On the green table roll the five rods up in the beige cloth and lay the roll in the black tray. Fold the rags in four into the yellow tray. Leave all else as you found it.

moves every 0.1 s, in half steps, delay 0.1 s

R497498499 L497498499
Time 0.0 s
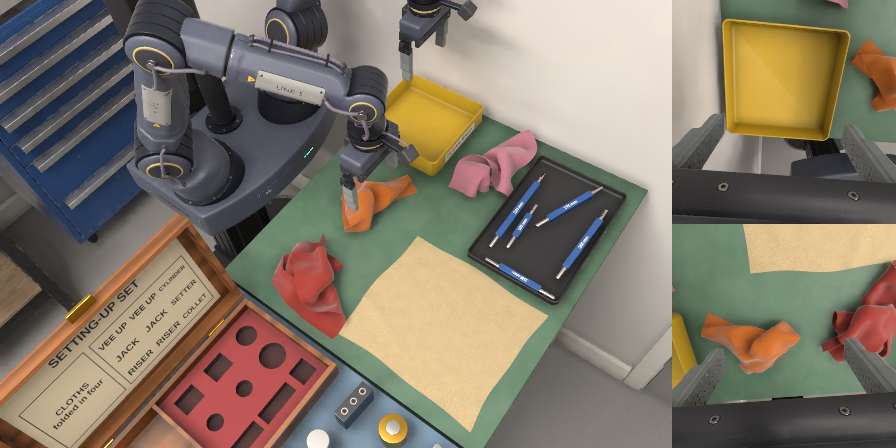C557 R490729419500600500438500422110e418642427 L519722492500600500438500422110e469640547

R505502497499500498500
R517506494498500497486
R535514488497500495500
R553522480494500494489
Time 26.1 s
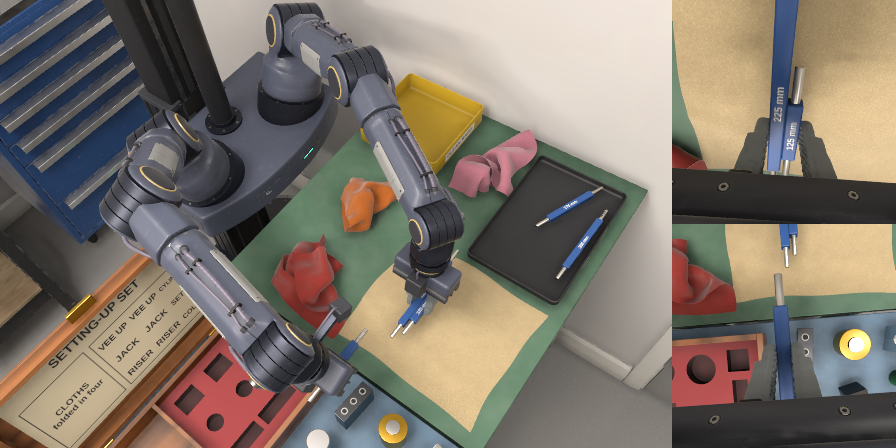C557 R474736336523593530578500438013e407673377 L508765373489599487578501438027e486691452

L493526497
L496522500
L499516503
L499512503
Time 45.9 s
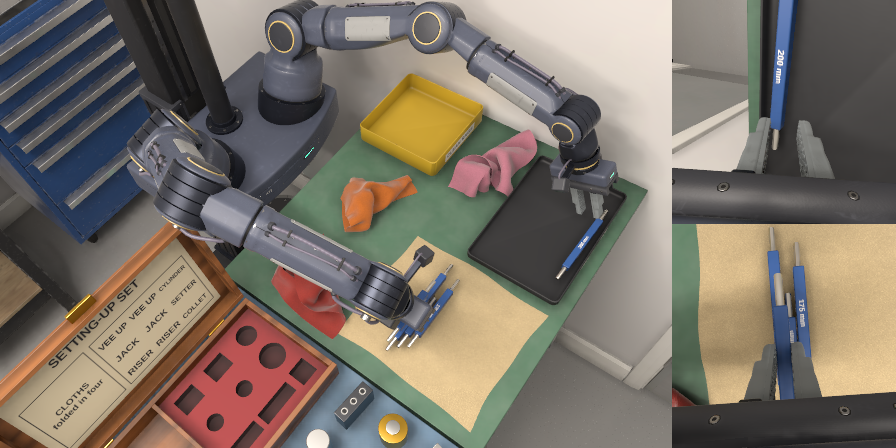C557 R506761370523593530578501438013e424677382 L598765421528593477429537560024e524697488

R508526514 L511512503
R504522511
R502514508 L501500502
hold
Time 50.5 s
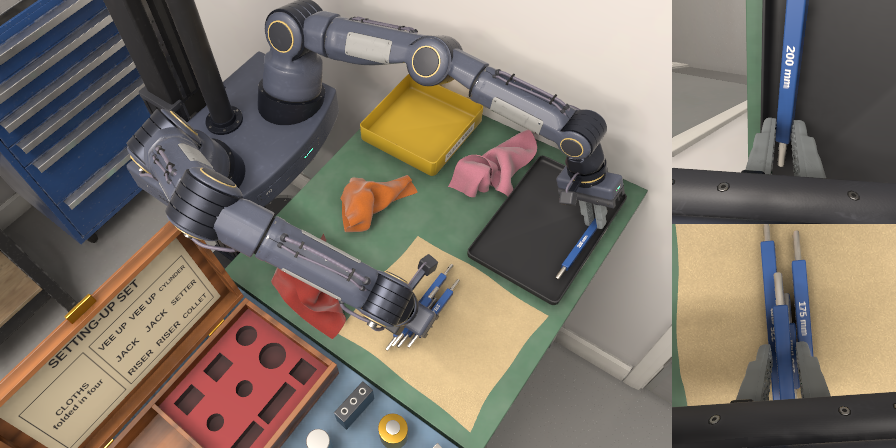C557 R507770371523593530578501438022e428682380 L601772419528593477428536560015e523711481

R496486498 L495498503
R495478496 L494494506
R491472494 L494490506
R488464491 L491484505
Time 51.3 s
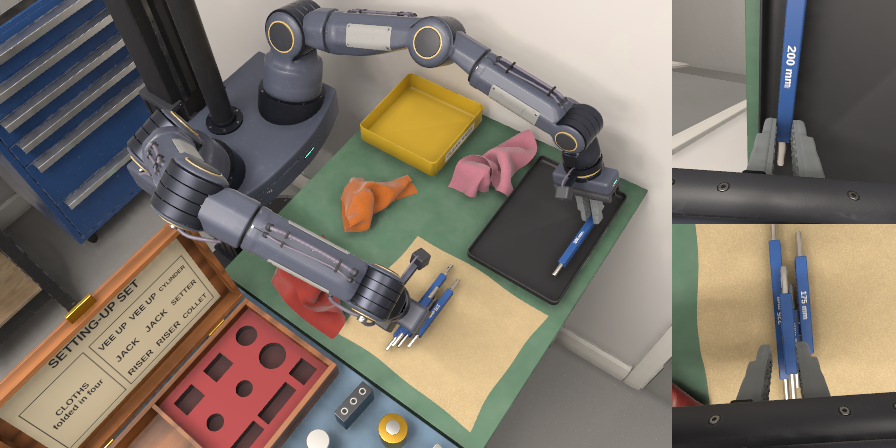C557 R502761368522594528578500438022e423676381 L598769420528593477428536560014e524702485

R417474487486500511500 L461480500
R413476487484500512500 L453484496
R418480489486500511512 L448488492
R438484491489500509500 L447490490
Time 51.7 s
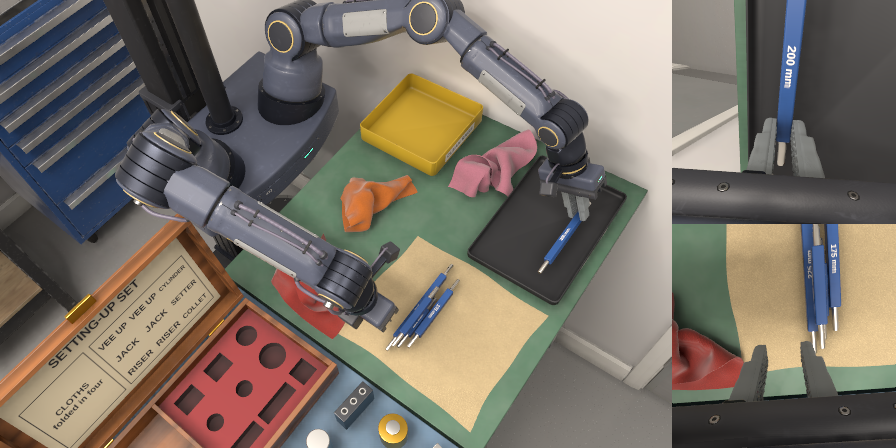C557 R484755365514598517578499438036e412663386 L589765419529593477428537560014e522689489

R456490494492500507500 L450492491
R478494499 L461494493
L475496497
L487496498
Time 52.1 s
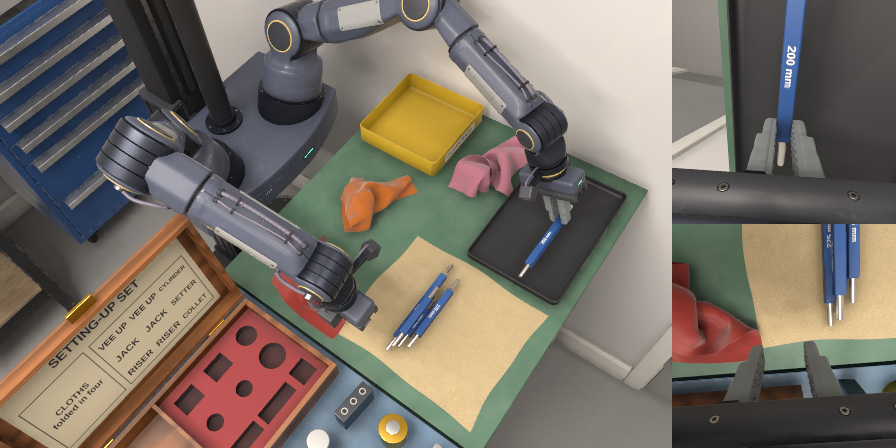C557 R479754364511598514578500438036e409661388 L582764417529593477428536559014e520684490

L493498500
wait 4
L500498500
hold
L500498500
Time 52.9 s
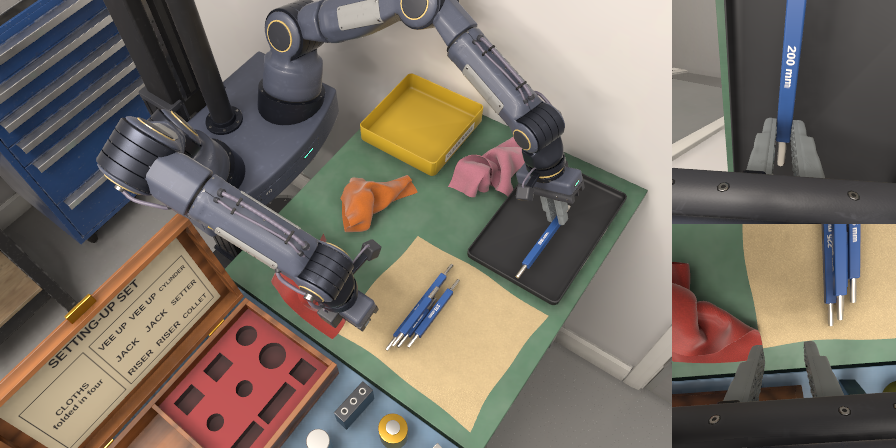C557 R479754364511598514578500438036e409661388 L581764417528593477428536560014e519683490

hold
hold
L486496497
L473496490502500503500
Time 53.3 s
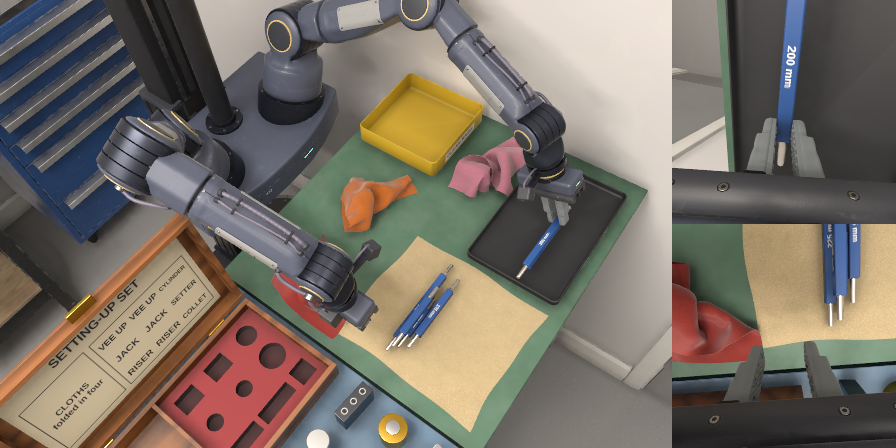C557 R479754364511598514578500438036e409661388 L581764417528593477428536560014e520684490

L454494479504500507500
L439492469506498510500
L425490461509500511500
L422490460510500513500
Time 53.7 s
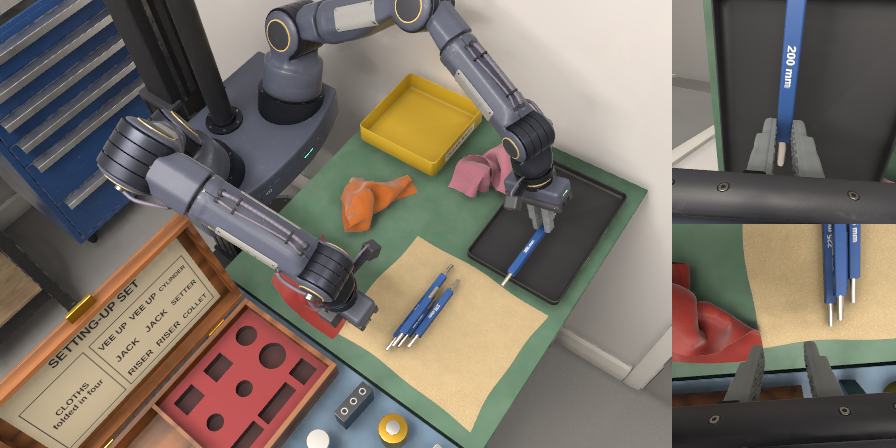C557 R479754364511598514578500438036e409661388 L571763412524595481426531560014e517682486

L420492460510498513500
L420490460508498514500
L416490457508500514500
L419490458508500514500
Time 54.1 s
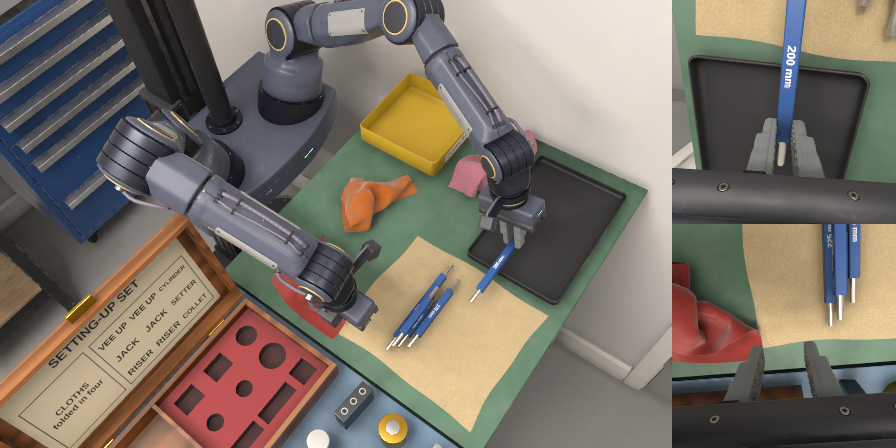C557 R479754364511598514578500438036e409661388 L555762403515598488424520562014e512682478

L417492459510500513500
L418492461510498513500
L421492461510498513500
L423494462507498512500
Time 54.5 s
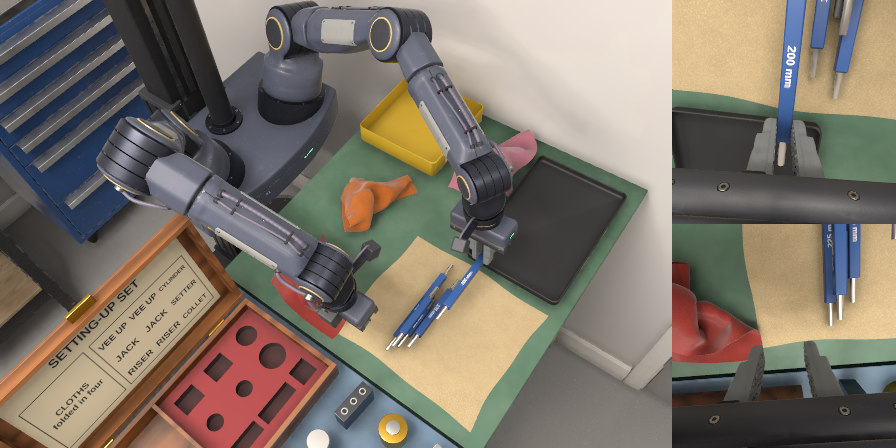C557 R479754364511598514578500438036e409661388 L538760394506600495422508562014e506684470

L435500467506500510500
L448508475504500507500
L467516485
L478520490501500502500
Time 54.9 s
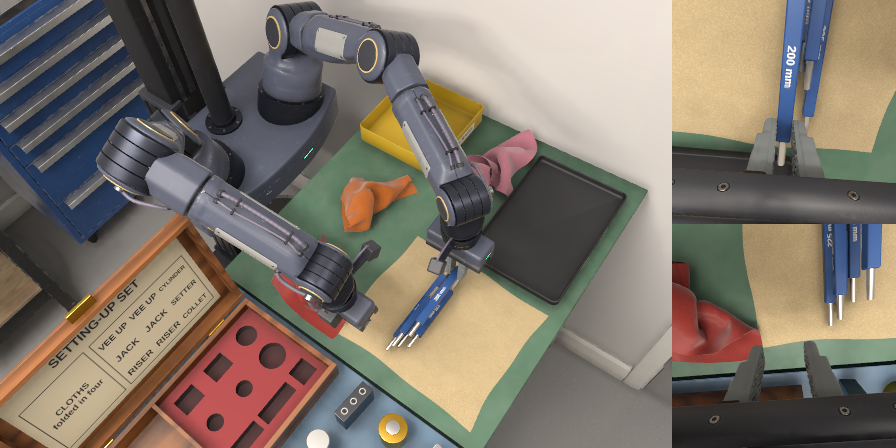C557 R479754364511598514578500438036e409661388 L525762387500600500422501562014e499690461

L488518496
L492512498
hold
hold
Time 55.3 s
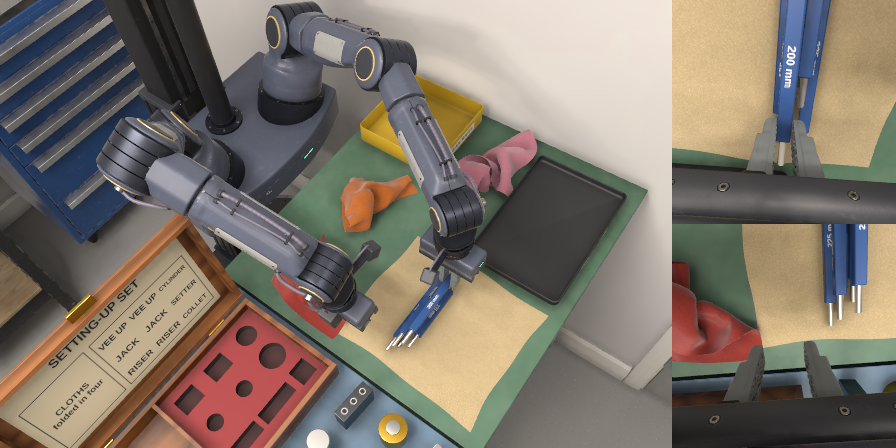C557 R479754364511598514578500438036e409661388 L524765386500600500422500562014e498692459

hold
L499498503498500501500
hold
L500500504
L500502504
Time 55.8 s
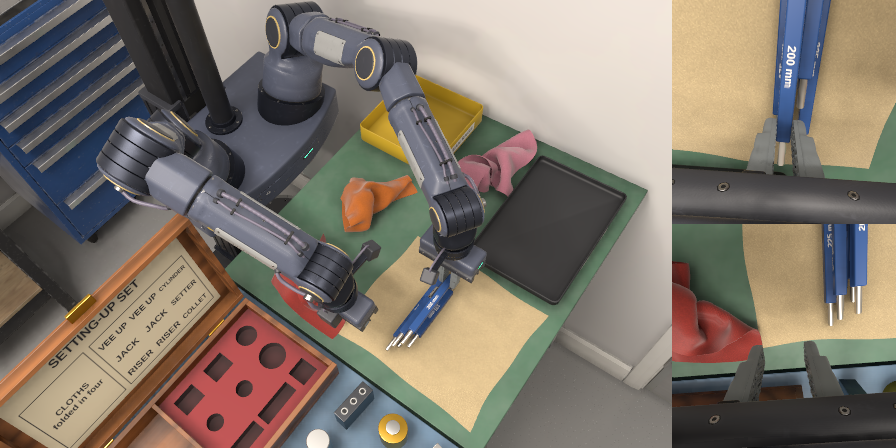C557 R479754364511598514578500438036e409661388 L524765386500600500422500562014e498692459

L499506503
L499508503
L499510503
L500510504
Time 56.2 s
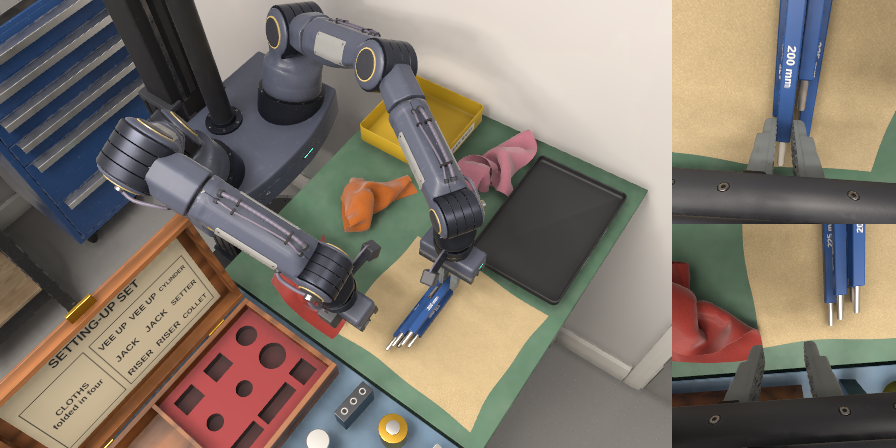C557 R479754364511598514578500438036e409661388 L524767386500600500422500562014e499692459

L498510504
L499508503
L499506503
L499504503
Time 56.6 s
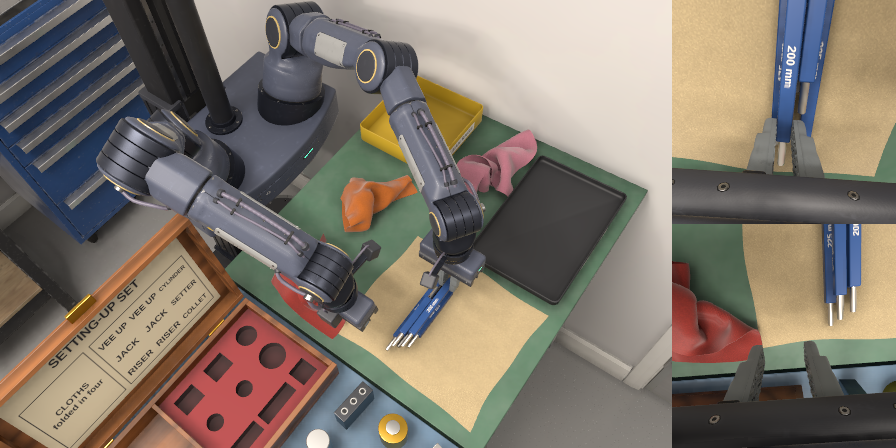C557 R479754364511598514578500438036e409661388 L524769386500600500422500562014e499694459

hold
hold
hold
L499500503500500500510
L499500503500500500507
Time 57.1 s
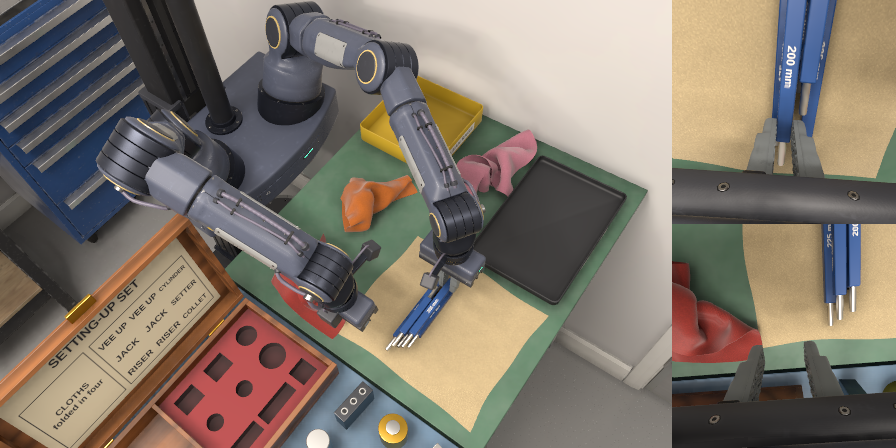C557 R479754364511598514578500438036e409661388 L524769386500600500422500562014e499694459

hold
hold
hold
hold
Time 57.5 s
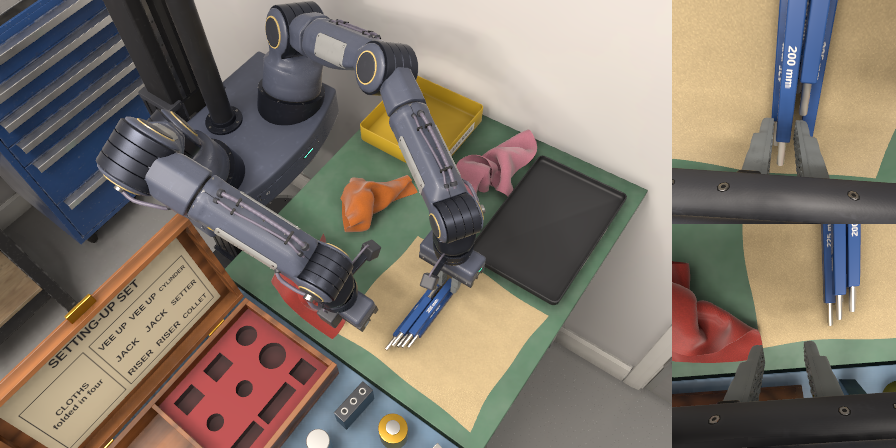C557 R479754364511598514578500438036e409661388 L524770386500600500422500562023e499694459

hold
hold
hold
hold
